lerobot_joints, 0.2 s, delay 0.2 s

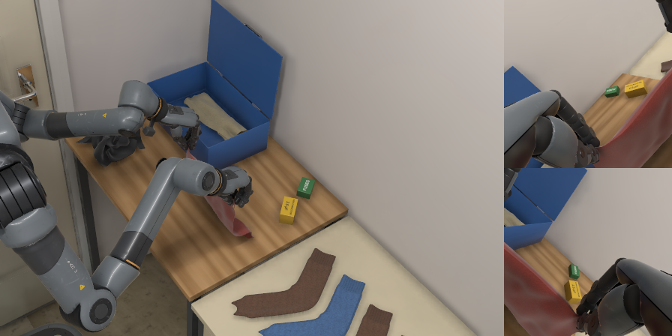R joints 9 25 -18 117 14 -70 19, 581 -191 1003, 17 3 -99, 97 20 17, 0, tips 17 38 124, 24 51 125, 6 49 126, -13 48 121. L joints 20 16 -37 108 0 -74 37, 582 31 1001, 15 -5 -99, -97 20 -16, 0, tips 16 -38 124, 24 -51 125, 6 -49 125, -13 -47 121. Torso joints 761. Base. Camera -69 -1134 2242, 42 57 -70, 84 -54 7
{"right_j1.pos": 8.7, "right_j2.pos": 24.9, "right_j3.pos": -17.9, "right_j4.pos": 116.9, "right_j5.pos": 13.5, "right_j6.pos": -70.3, "right_j7.pos": 19.2, "right_grip.pos": 0, "right_thumb_x.pos": 16.6, "right_thumb_y.pos": 37.9, "right_thumb_z.pos": 123.8, "right_index_x.pos": 23.8, "right_index_y.pos": 51.2, "right_index_z.pos": 124.7, "right_middle_x.pos": 5.6, "right_middle_y.pos": 49.2, "right_middle_z.pos": 125.8, "right_ring_x.pos": -12.6, "right_ring_y.pos": 47.9, "right_ring_z.pos": 120.9, "left_j1.pos": 20.4, "left_j2.pos": 15.7, "left_j3.pos": -37.3, "left_j4.pos": 108.1, "left_j5.pos": -0.1, "left_j6.pos": -74.3, "left_j7.pos": 36.7, "left_grip.pos": 0, "left_thumb_x.pos": 15.8, "left_thumb_y.pos": -37.9, "left_thumb_z.pos": 124.1, "left_index_x.pos": 23.8, "left_index_y.pos": -50.6, "left_index_z.pos": 124.8, "left_middle_x.pos": 5.6, "left_middle_y.pos": -49.2, "left_middle_z.pos": 125.4, "left_ring_x.pos": -12.6, "left_ring_y.pos": -47.2, "left_ring_z.pos": 121.0, "t1.pos": 760.5, "forward.pos": 0.0, "left.pos": 0.0, "turn_left.pos": 0.0}

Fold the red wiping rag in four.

{"right_j1.pos": 4.3, "right_j2.pos": 24.9, "right_j3.pos": -19.0, "right_j4.pos": 119.2, "right_j5.pos": 11.6, "right_j6.pos": -69.2, "right_j7.pos": 19.5, "right_grip.pos": 0, "right_thumb_x.pos": 20.5, "right_thumb_y.pos": 67.3, "right_thumb_z.pos": 110.4, "right_index_x.pos": 23.0, "right_index_y.pos": 35.2, "right_index_z.pos": 117.4, "right_middle_x.pos": 5.6, "right_middle_y.pos": 39.1, "right_middle_z.pos": 120.2, "right_ring_x.pos": -13.0, "right_ring_y.pos": 47.8, "right_ring_z.pos": 120.9, "left_j1.pos": 16.6, "left_j2.pos": 16.3, "left_j3.pos": -39.1, "left_j4.pos": 110.2, "left_j5.pos": -2.2, "left_j6.pos": -74.0, "left_j7.pos": 37.5, "left_grip.pos": 0, "left_thumb_x.pos": 20.7, "left_thumb_y.pos": -69.0, "left_thumb_z.pos": 109.4, "left_index_x.pos": 21.9, "left_index_y.pos": -32.7, "left_index_z.pos": 116.2, "left_middle_x.pos": 5.6, "left_middle_y.pos": -39.1, "left_middle_z.pos": 120.1, "left_ring_x.pos": -13.0, "left_ring_y.pos": -47.1, "left_ring_z.pos": 121.0, "t1.pos": 760.6, "forward.pos": -0.2, "left.pos": 0.0, "turn_left.pos": 0.0}
